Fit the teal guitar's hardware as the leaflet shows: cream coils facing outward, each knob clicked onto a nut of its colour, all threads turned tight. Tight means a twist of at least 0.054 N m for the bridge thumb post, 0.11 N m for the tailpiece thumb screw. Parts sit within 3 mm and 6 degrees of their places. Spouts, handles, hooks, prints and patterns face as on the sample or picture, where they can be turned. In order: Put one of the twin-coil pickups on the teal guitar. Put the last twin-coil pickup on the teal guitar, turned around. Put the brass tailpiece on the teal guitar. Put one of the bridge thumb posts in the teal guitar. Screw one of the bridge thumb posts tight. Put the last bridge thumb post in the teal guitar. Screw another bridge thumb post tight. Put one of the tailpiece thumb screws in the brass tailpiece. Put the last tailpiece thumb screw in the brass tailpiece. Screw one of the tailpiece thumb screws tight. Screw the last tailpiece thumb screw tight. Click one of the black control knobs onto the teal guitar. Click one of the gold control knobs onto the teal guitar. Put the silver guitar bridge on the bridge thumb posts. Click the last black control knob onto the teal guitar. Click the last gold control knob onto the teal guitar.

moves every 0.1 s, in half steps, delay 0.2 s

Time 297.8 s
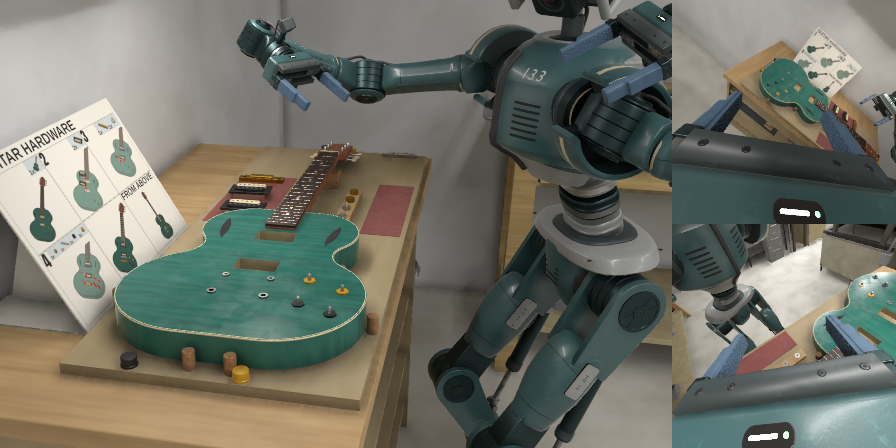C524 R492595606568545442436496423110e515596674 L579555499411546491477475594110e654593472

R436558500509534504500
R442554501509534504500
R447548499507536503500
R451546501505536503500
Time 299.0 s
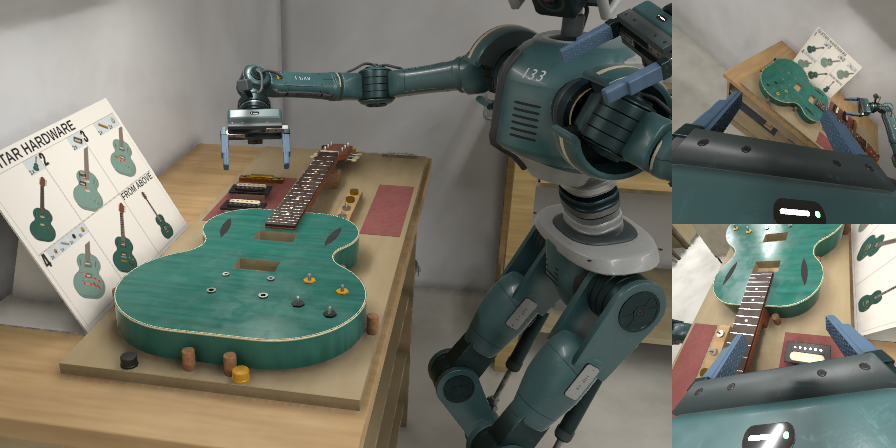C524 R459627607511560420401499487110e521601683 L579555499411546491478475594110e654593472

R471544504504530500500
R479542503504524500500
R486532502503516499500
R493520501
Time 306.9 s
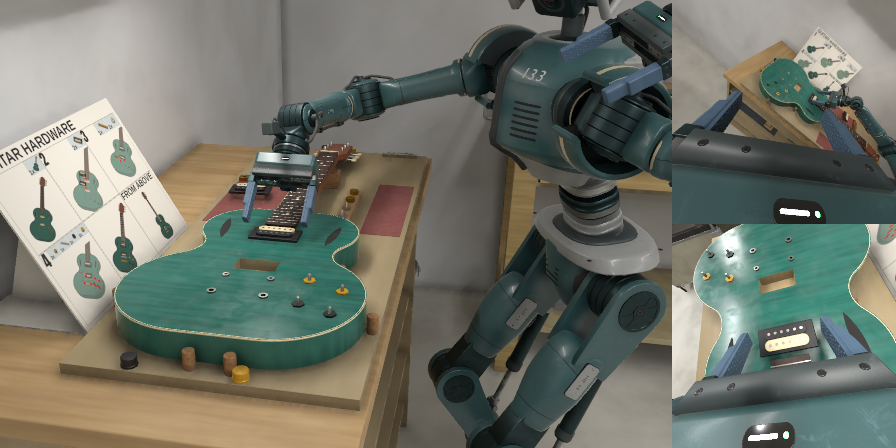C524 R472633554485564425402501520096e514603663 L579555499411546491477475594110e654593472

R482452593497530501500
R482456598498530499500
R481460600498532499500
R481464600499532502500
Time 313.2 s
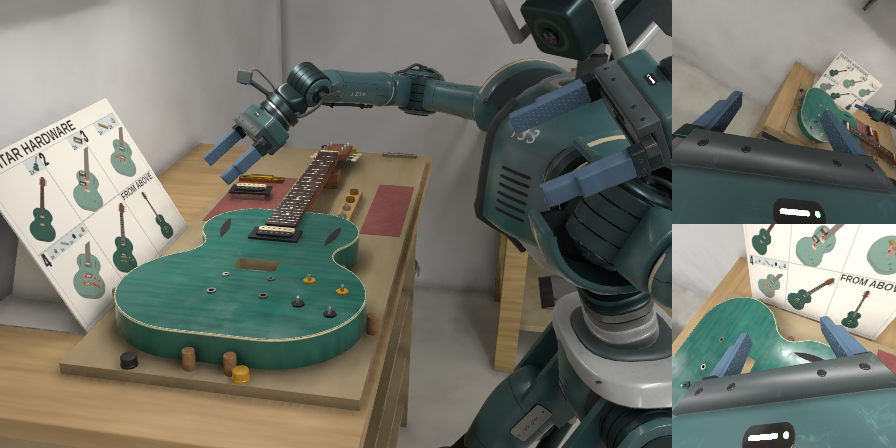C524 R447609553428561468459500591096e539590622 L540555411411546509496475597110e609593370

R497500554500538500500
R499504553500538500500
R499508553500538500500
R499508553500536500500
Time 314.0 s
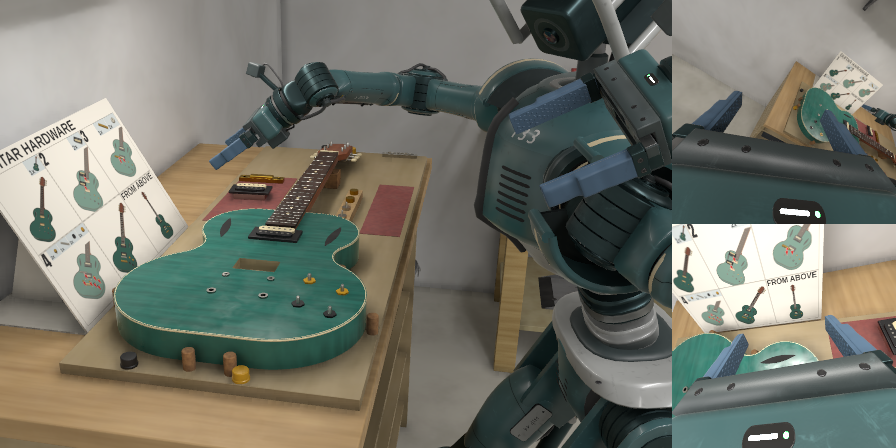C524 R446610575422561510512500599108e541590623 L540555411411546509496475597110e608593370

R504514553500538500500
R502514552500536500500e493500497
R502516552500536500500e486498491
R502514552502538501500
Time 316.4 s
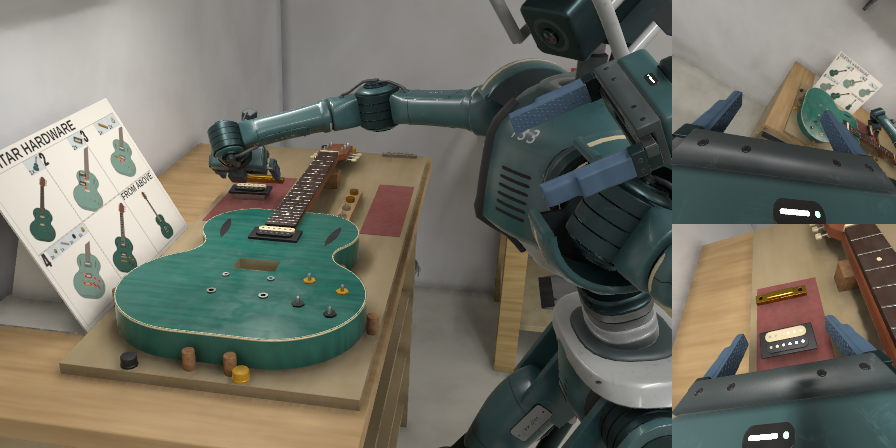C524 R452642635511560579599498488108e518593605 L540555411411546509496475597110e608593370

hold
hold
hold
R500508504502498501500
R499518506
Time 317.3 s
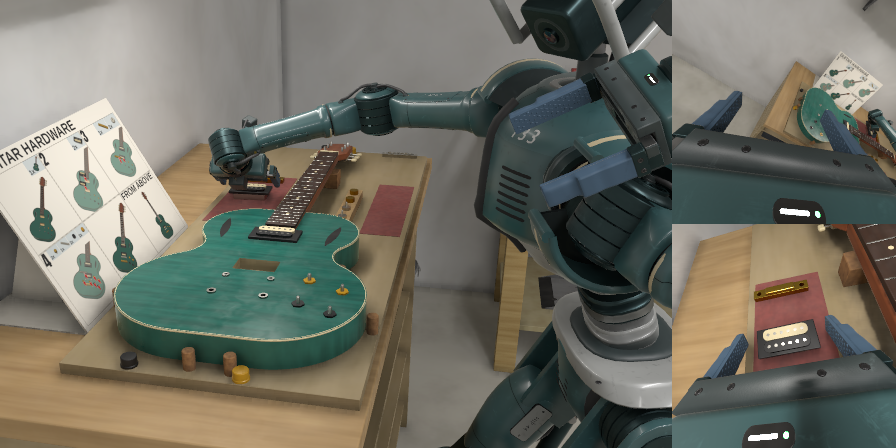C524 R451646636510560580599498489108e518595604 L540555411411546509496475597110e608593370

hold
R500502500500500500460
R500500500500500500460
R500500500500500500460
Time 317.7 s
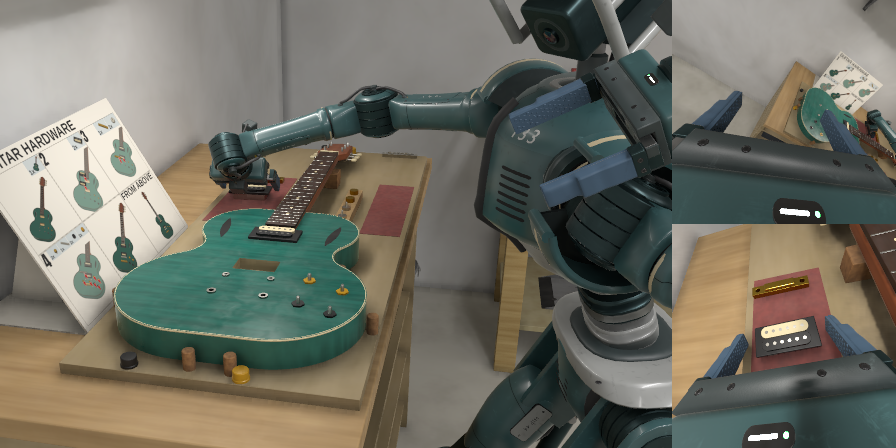C524 R451648636510560579599498489108e518595603 L540555411411546509496475597110e608593370

R500500500500500500460
R500500500500500500490
R500500500500500500490
R500500500500500500490
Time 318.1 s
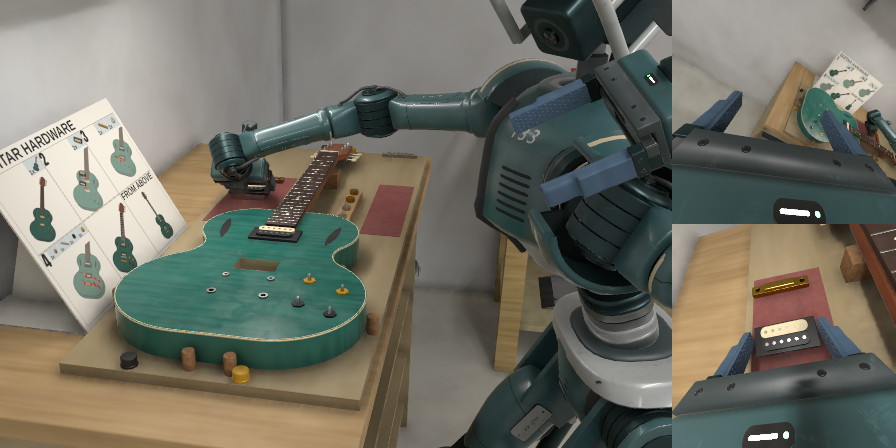C524 R451648636510560579599498489088e518595603 L540555411411546509496475597110e608593370

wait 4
R499484497500498500500
R500468491500492500500
R501458479500480500500
R500460467500470500500
R499468460500466500500
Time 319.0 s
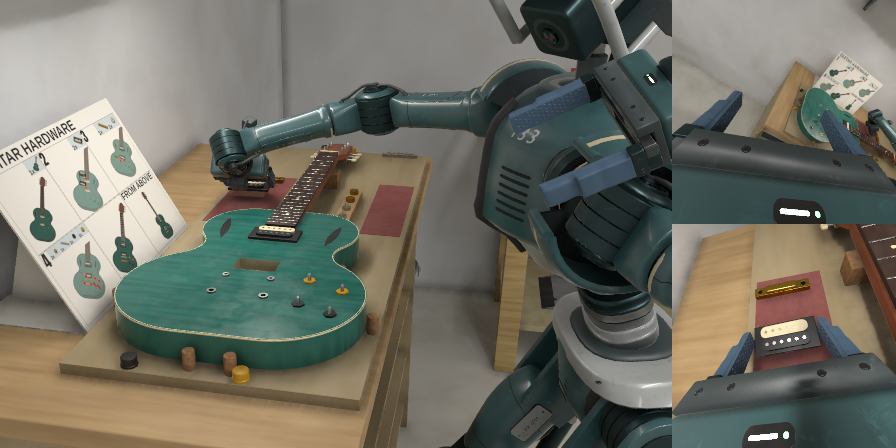C524 R451646636509560580600498491088e519594605 L540555411411546509496475597110e608593370

R500474458500466500500
R500478458500464500500
R498482457500464500500
R498484457500464500500
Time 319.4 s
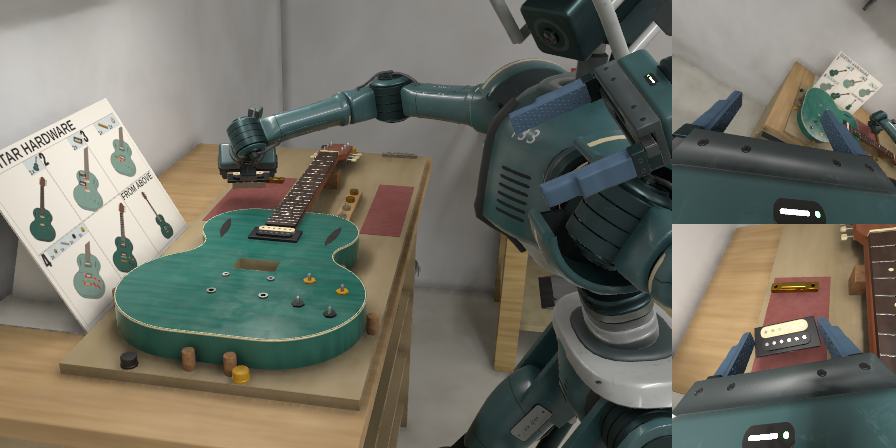C524 R451638628490560579599498514088e526590613 L540555411411546509496475597110e608593370

R500486458500464500500
R501486456500464500500
R500488453500464500500
R500488453500464500500
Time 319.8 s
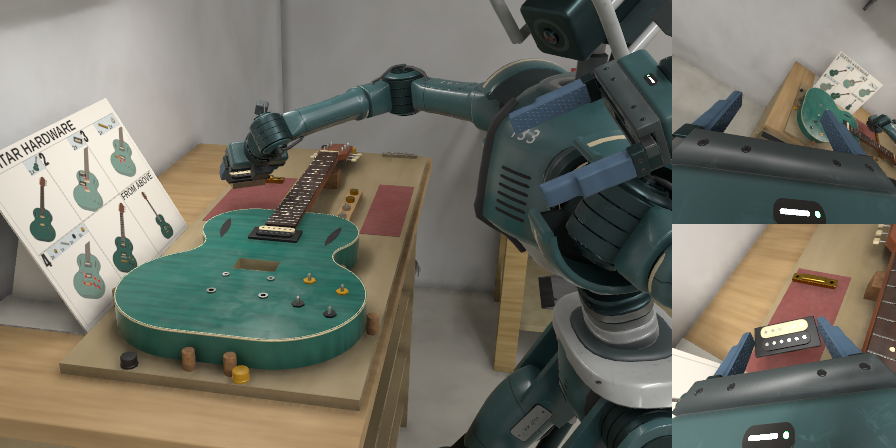C524 R451634617466560572590499544088e533588618 L540555411411546509496475597110e608593370

R499488455500464500500
R500490453500464500500e525488517
R502490454500464500500
R503490453500464500500
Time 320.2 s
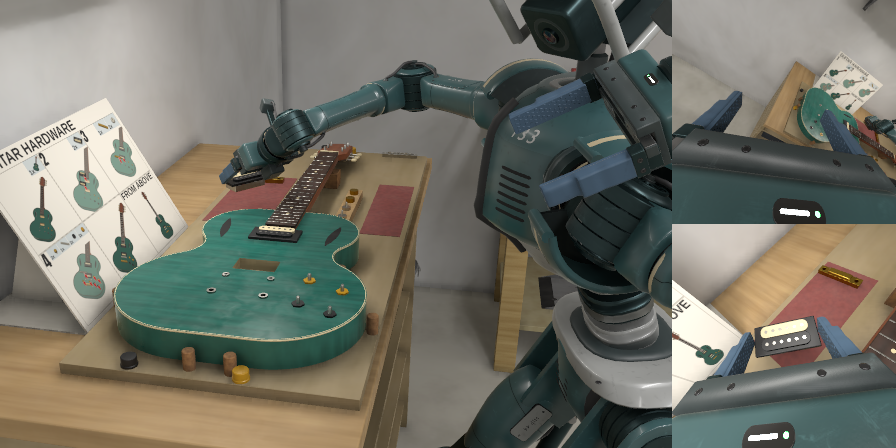C524 R451631607448561560575499567088e538587621 L540555411411546509496475597110e608593370

R503492453500464500500
R503492453500464500500
R503492453499464502500
R503494453499464502500
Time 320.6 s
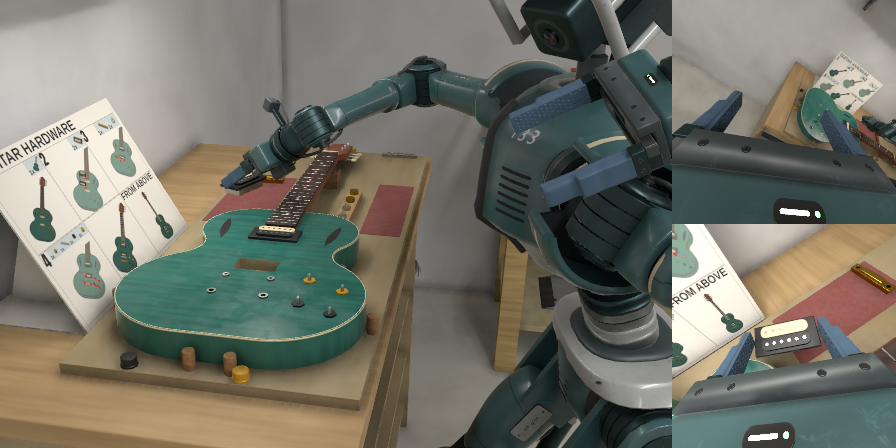C524 R452629597433561543553499585088e543585624 L540555411411546509496475597110e608593370

R503494453500464500500
R504494451500464500500
R505494452500464500500
R507494452500464500500
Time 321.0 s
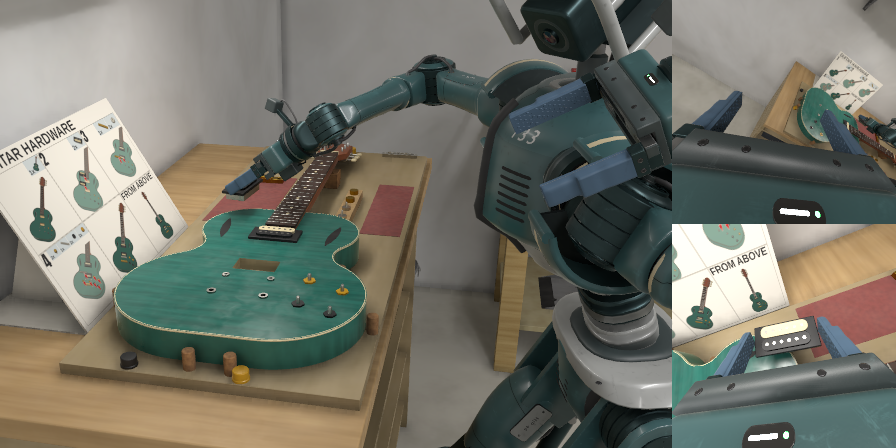C524 R452628586424561523528499596088e548585626 L540555411411546509496475597110e608593370

R506494450500464500500
R506494450498464499500e509492504
R505496452498462499500e507490503
R507498452500462500500e505494503
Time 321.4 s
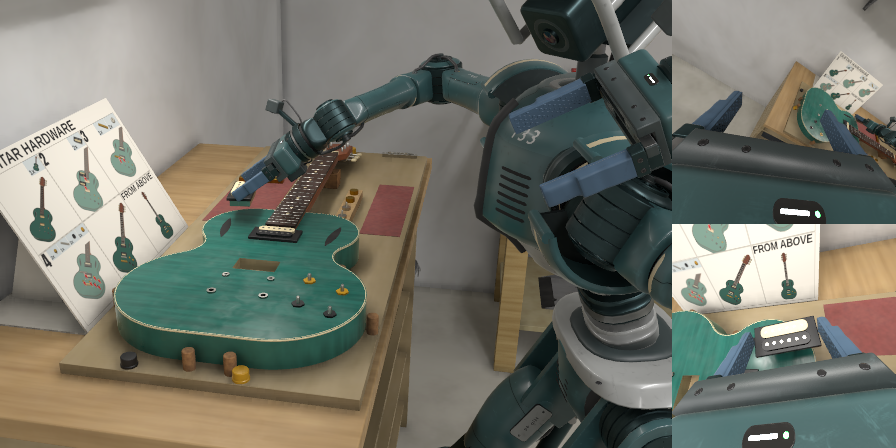C524 R454627577421561504504499600088e551585628 L540555411411546509496475597110e608593370

R510498452500464500500e502496501
R510498452500464500500
R508498451500464500500
R510498452500464500500
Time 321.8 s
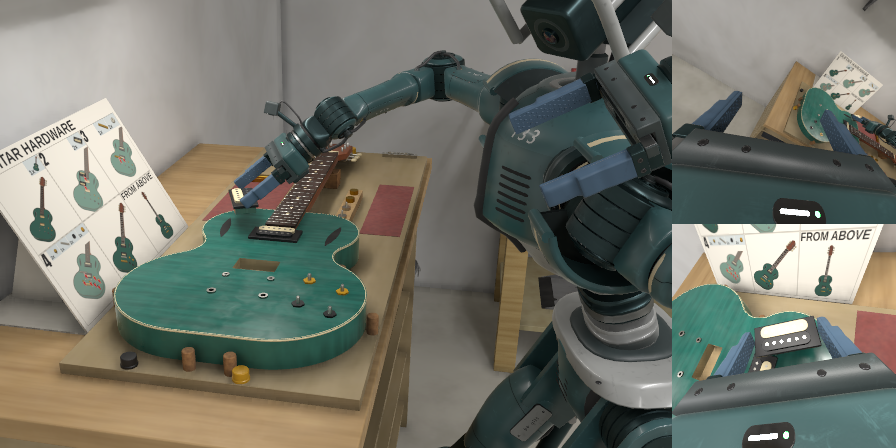C524 R455626566423561481476500597088e552583628 L540555411411546509496475597110e608593370

R510498452500464500500
R512500452500464500500
R512500452500462500500
R512500452499462502500
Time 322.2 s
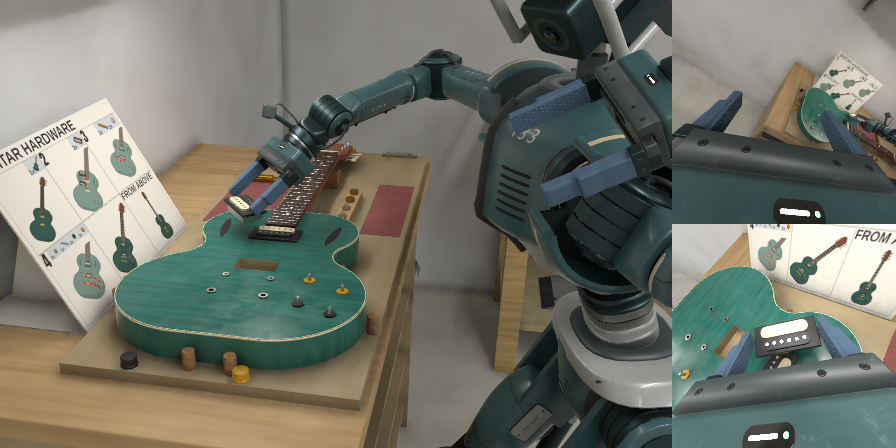C524 R458626554433561458448501585088e550583627 L540555411411546509496475597110e609593370

R512500452499464502500
R512502452502464501500e470498488
R513504453502462501500e468502487
R515506454500462500500e469506485
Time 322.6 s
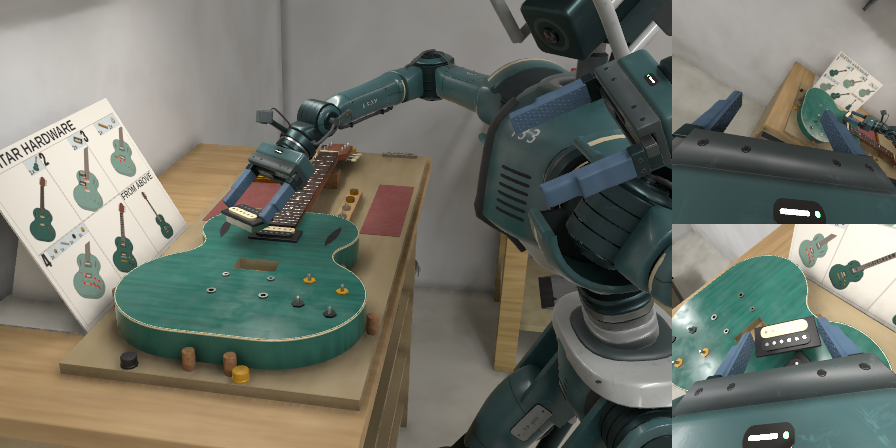C524 R460626543447561441426501567088e546583625 L540555411411546509496475597110e609593370

R515508454500464500500e470514484
R513510455500464500500e464518478
R512514457499464502500e463520476
R512518461499468502500
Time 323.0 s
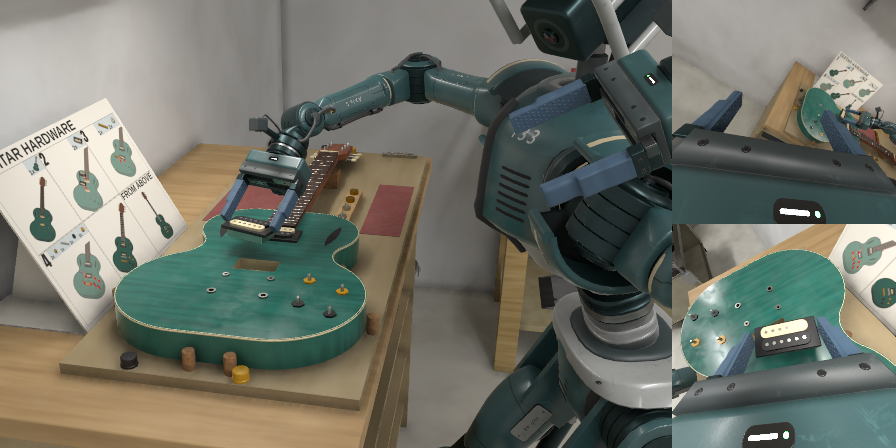C524 R463627533465561429410501544088e539584622 L540555411411546509496475597110e608593370

R511520468500474500500
R507520481500484500500
R503514493500492500500
R501508498
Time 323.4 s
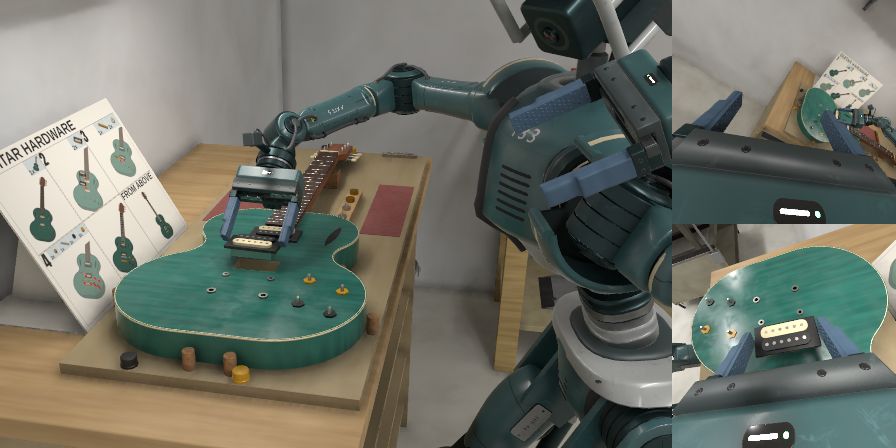C524 R466631524484560422402501521088e531588617 L540555411411546509496475597110e609593370

hold
R500502500
hold
hold
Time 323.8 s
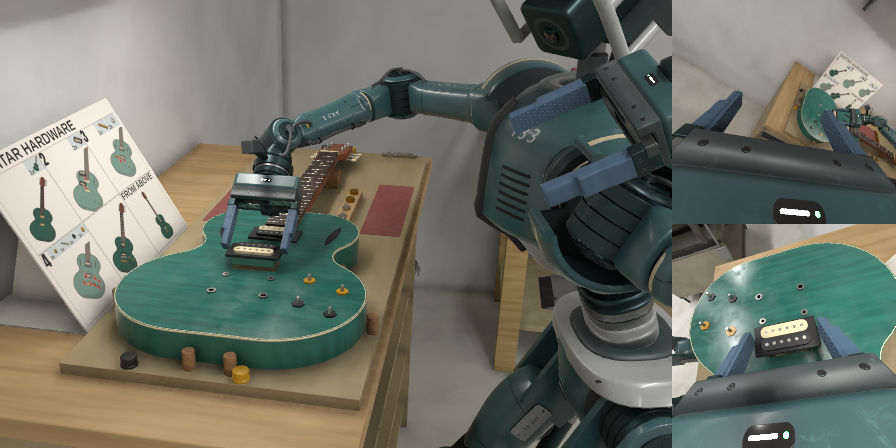C524 R466633523486560421402501518088e530589616 L540555411411546509496475597110e609593370

hold
R502504501
R502508501
R502512501
R500514500
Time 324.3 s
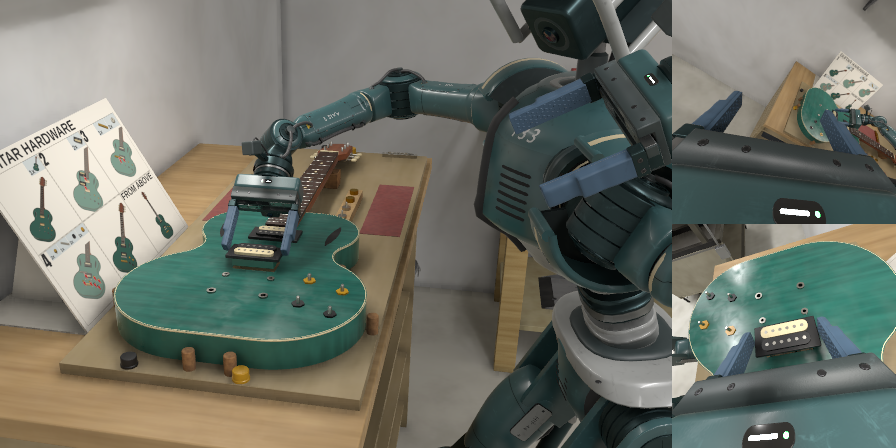C524 R467634523486560421402501518088e530590616 L540555411411546509496475597110e609593370

R500514500
R500514500
R500512500
R500508500
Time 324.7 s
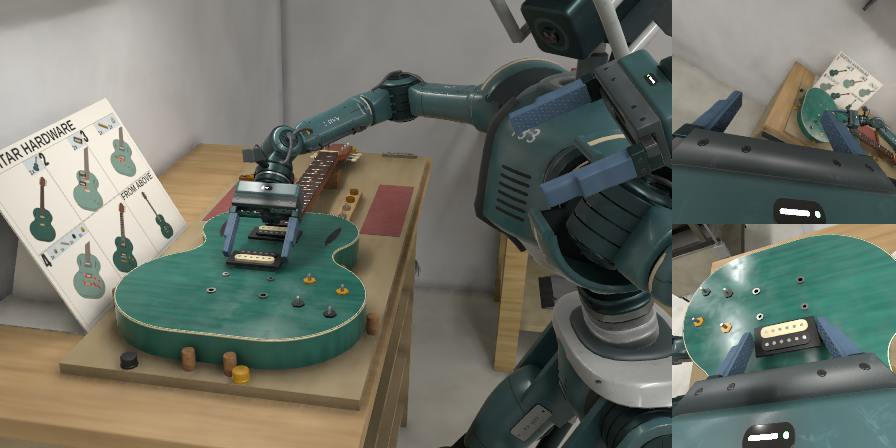C524 R467637524486560421402501518088e530591616 L540555411411546509496475597110e609593370

hold
hold
R500502500500500500510
R500502500500500500508
hold
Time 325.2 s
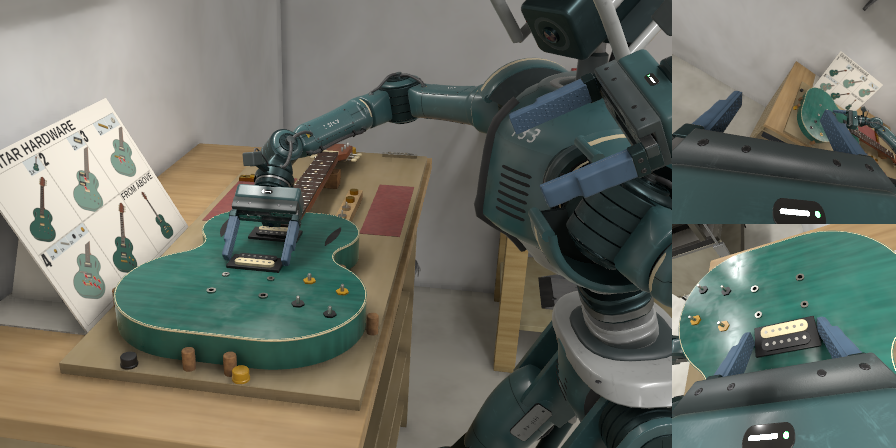C524 R467638523486560421402501518088e530592616 L540555411411546509496475597110e609593370

hold
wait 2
R501486498
R501472503
R499464517500506500500
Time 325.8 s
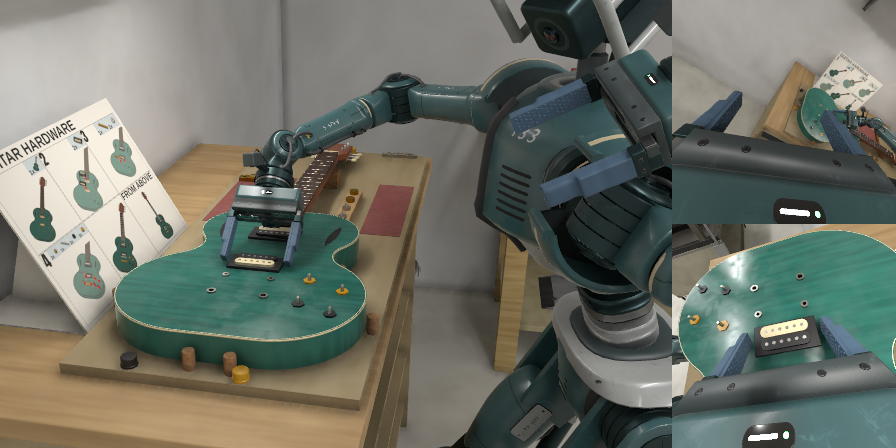C524 R467639523486560421402501518096e530592616 L540555411411546509496475597110e609593370

R495466533500512500460
R489470561500520500460
R486478584501528498460
R485484601501532498460
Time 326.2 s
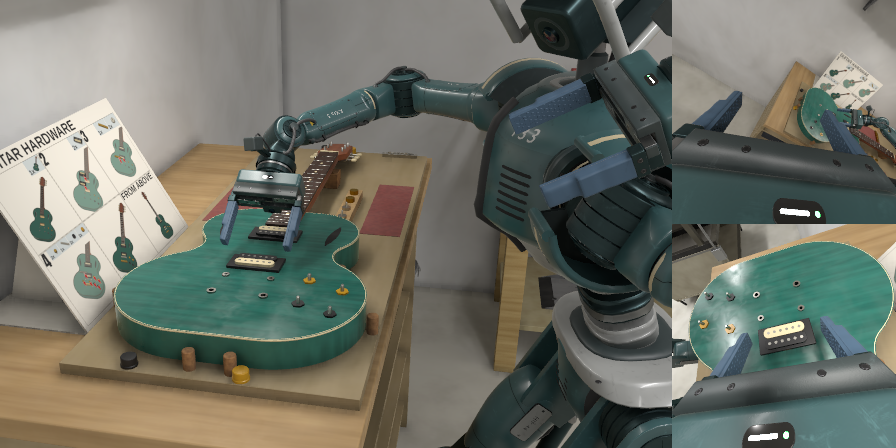C524 R466633526484560422402501521096e533589618 L540555411411546509496475597110e609593370

R485488606500534500464
R482492607500536500500
R482496607501536498500
R483500609503534499500
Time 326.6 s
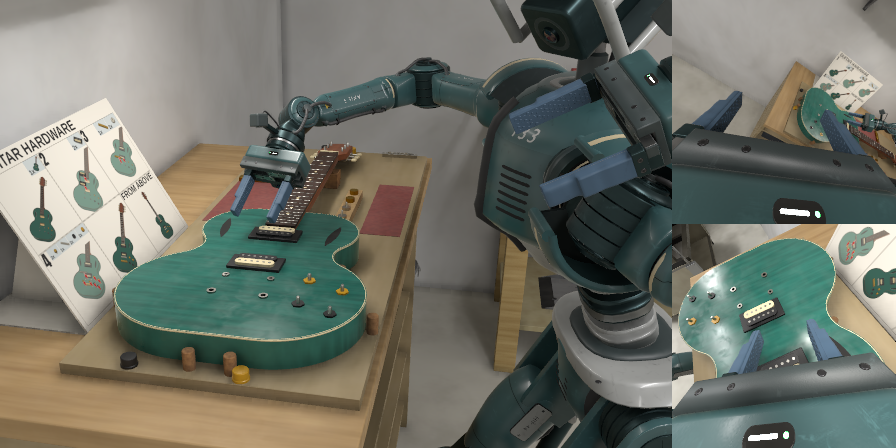C524 R463628548465561429410501544057e546586626 L540555411411546509496475597110e609593370

R483500609503534499500
R485502610501536498500
R485504610501536498500
R485504610501536498500
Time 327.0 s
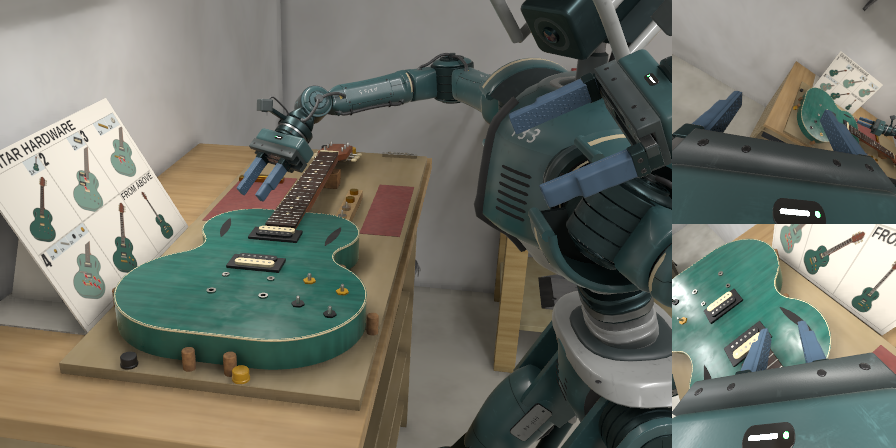C524 R459628572448562441425501567039e558585630 L540555411411546509496475597110e609593370

R485506610503536499500
R486508609503534499500
R486510609500534500500
R487512611500536500500
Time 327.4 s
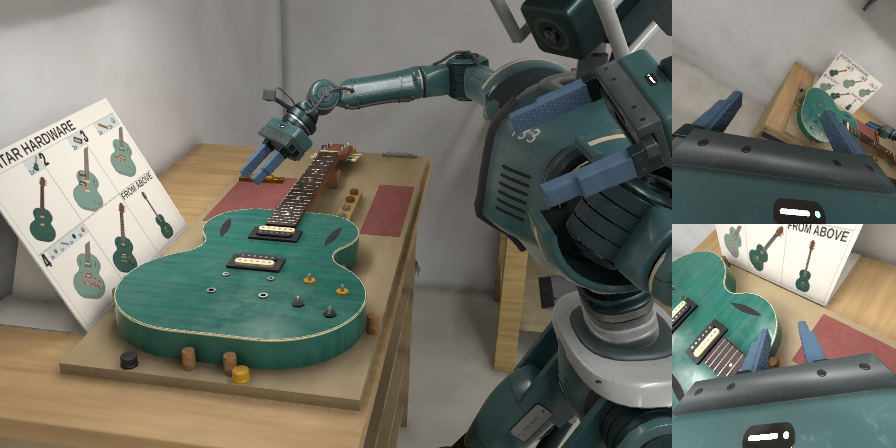C524 R455629596435564458446501584039e565584631 L540555411411546509496475597110e609593370

R489514612501536498500
R488516609501534498500
R486518609503534499500
R488522609503536499500
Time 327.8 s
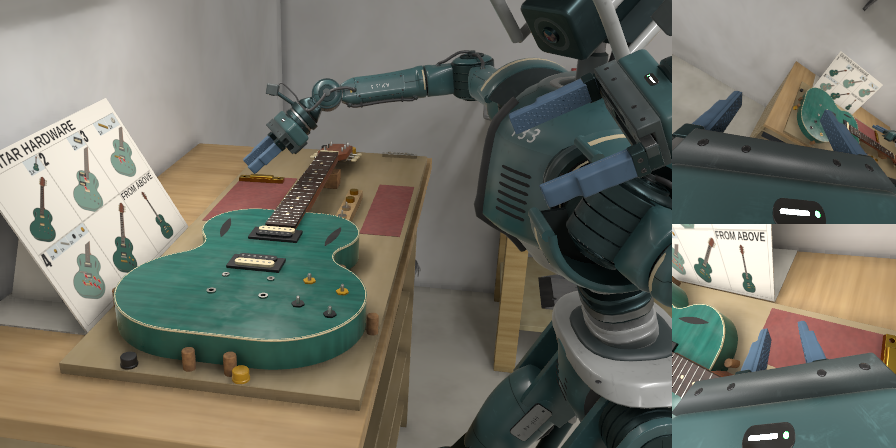C524 R453631618428564475467501595039e567584631 L540555411411546509496475597110e609593370

R490524608501536498500e479498497 Le501500498
R490532599501532498500
R490532591502528501500
R495540566500522500500
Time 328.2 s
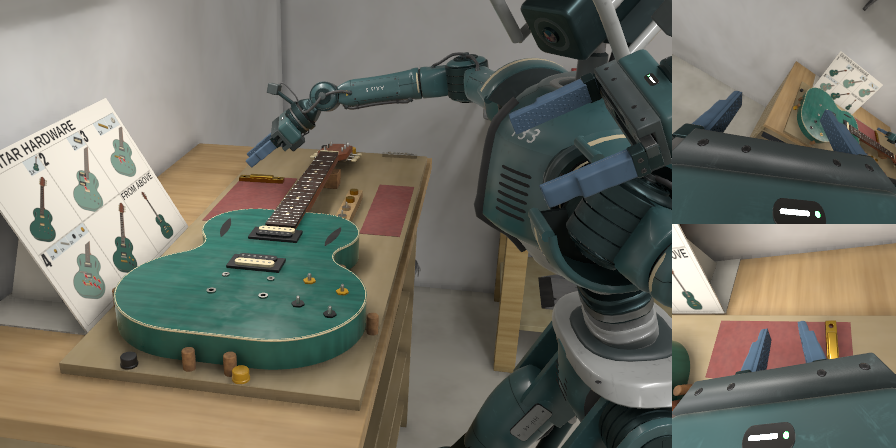C524 R450635642424565495493500600039e564585631 L540555411411546509496475597110e609593370

R497536543500514500500
R497528521501508498500
R497516507
R499508502
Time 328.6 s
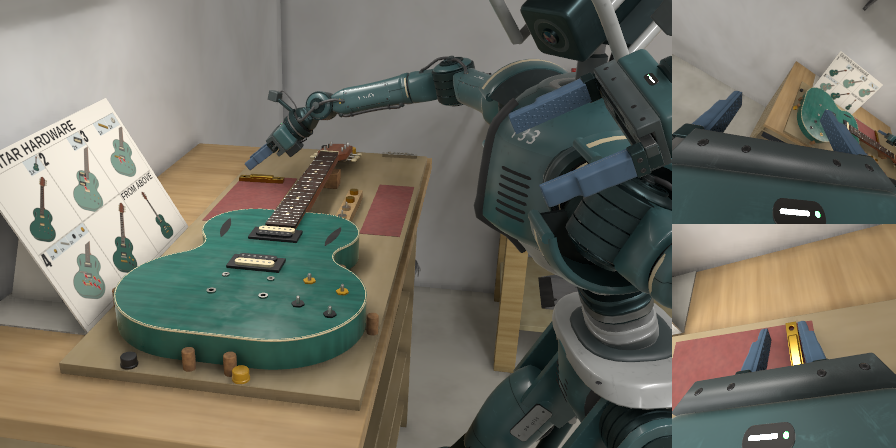C524 R449644660425565510513500599039e558586630 L540555411411546509496475597110e609593370

hold
R501502498
hold
hold
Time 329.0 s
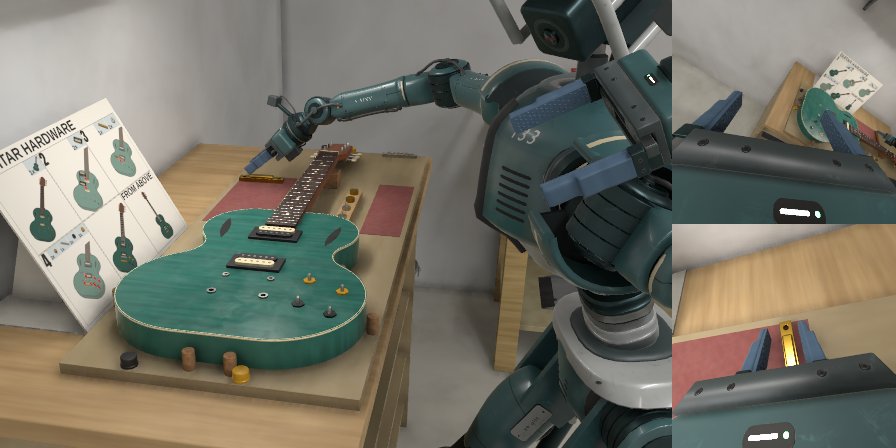C524 R448646661426566511514499599039e557587629 L540555411411546509496475597110e609593370

hold
R500508500
R500518500501500503500
R500522500
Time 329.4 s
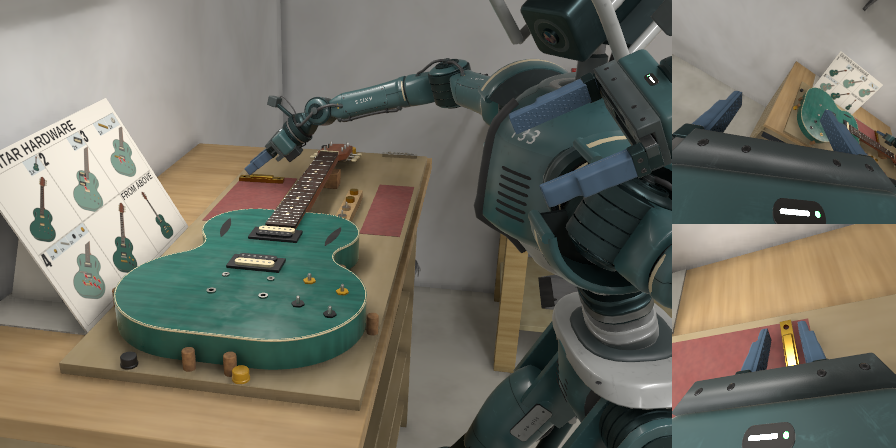C524 R448646661426566511514499599039e557587629 L540555411411546509496475597110e609593370

R500518500
R500512500
R500506500
R500504500
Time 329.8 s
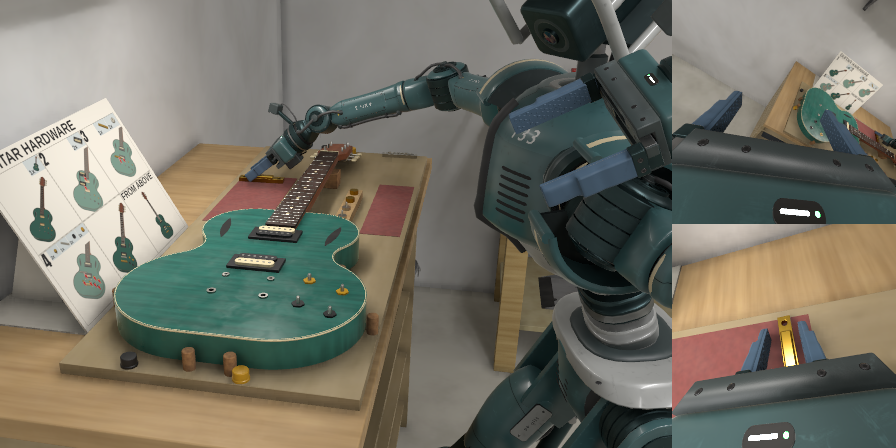C524 R448651661425565511514499599039e556589629 L540555411411546509496475597110e609593370

hold
R500500500500500500461
hold
hold
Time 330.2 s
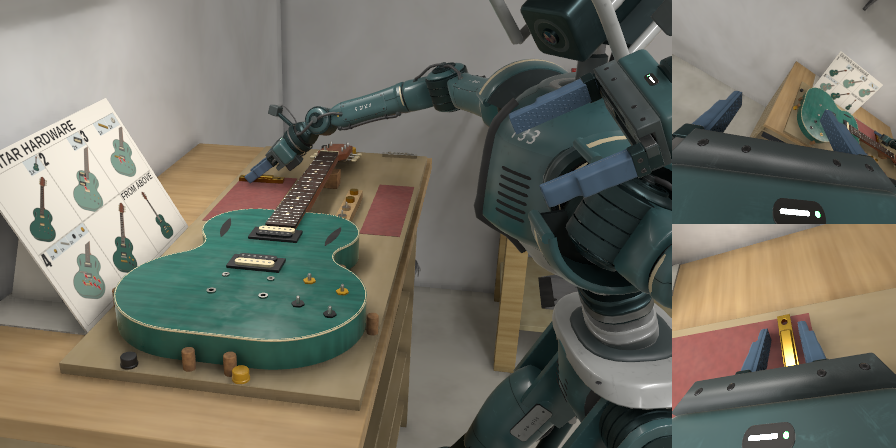C524 R448651660425565511514499599039e556589629 L540555411411546509496475597110e609593370

hold
hold
hold
hold
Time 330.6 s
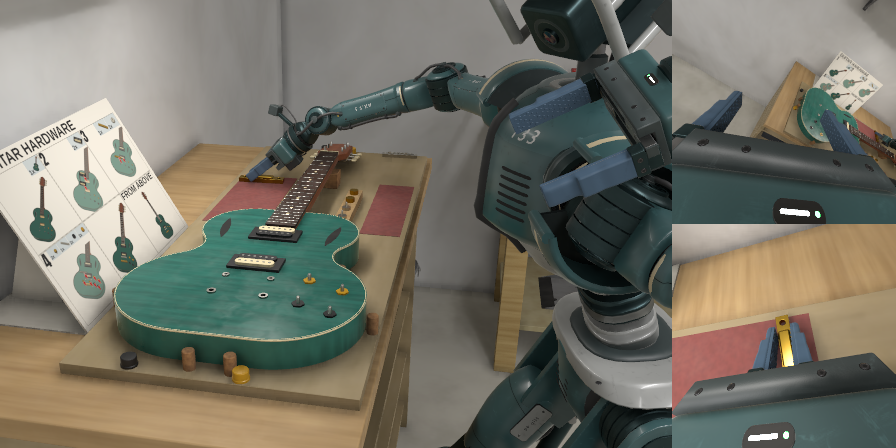C524 R448651660425565511514499599019e556589629 L540555411411546509496475597110e609593370

hold
R501484498
R501464489
R502448463
R503442433498502499500
R505446411
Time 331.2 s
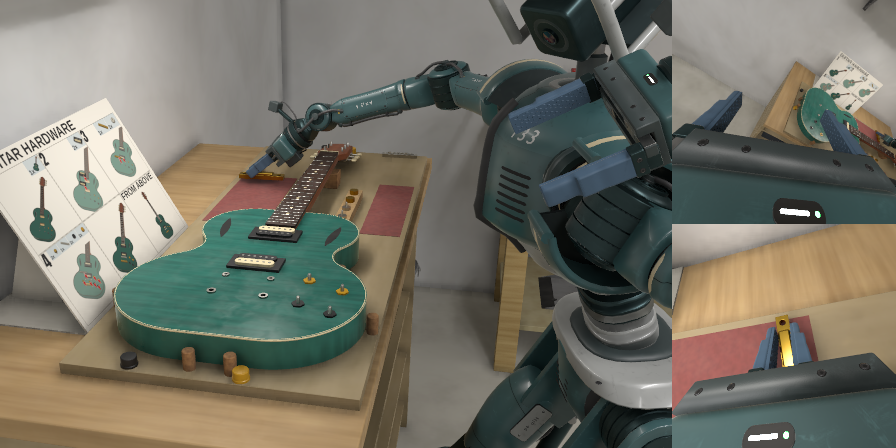C524 R448649660425565512514499599018e557587629 L540555411411546509496475597110e609593370

R505456401
R505466396
R504472393
R502476393
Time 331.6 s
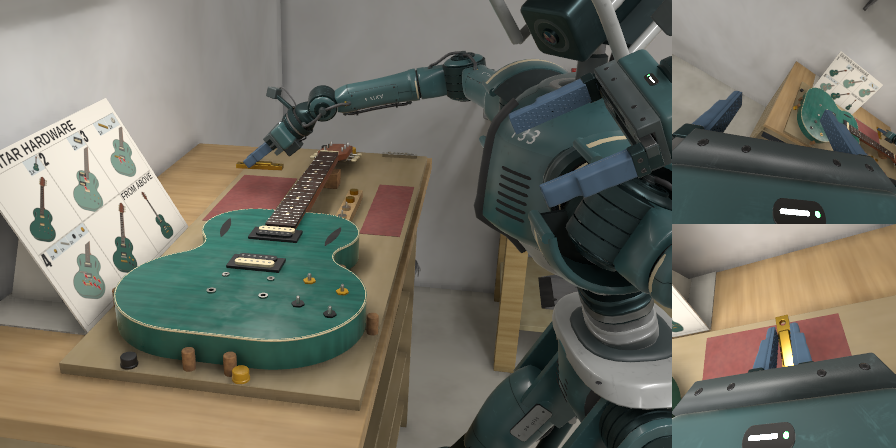C524 R449636642425565512515499599018e564584631 L540555411411546509496475597110e609593370

R503480391500500500500
R503482391
R503484391e465496494
R504488389500502500500e455494492
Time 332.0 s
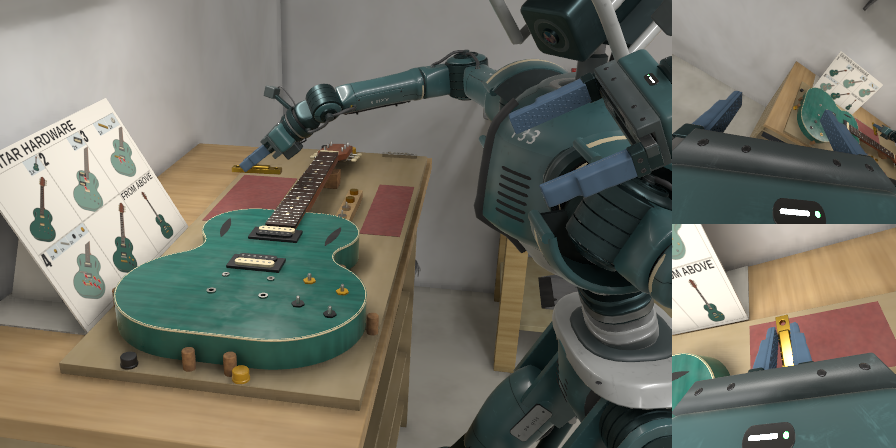C524 R450631618425565512515499599018e564584631 L540555411411546509496475597110e609593370

R504490389e447494486
R503492391e441496481
R503492391e434496475
R504492389e430498471
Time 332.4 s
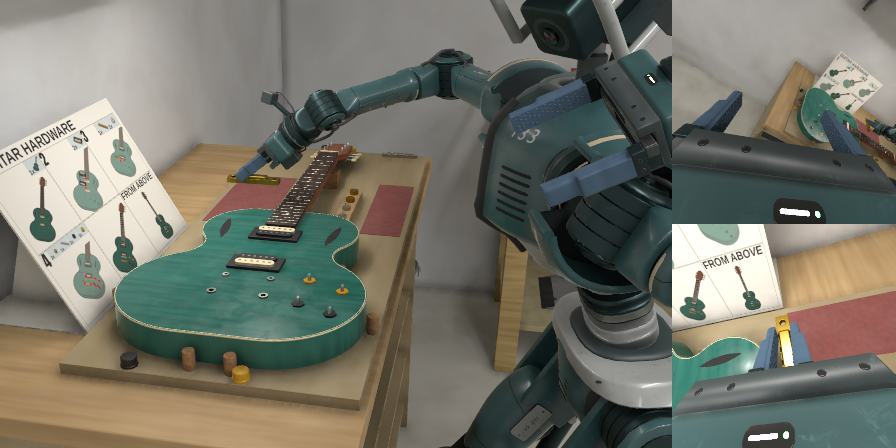C524 R451628594425565513516499599018e555583629 L540555411411546509496475597110e609593370

R504494389e423498461
R504496389e419498452
R504498389e418500445
R504500389e415500431
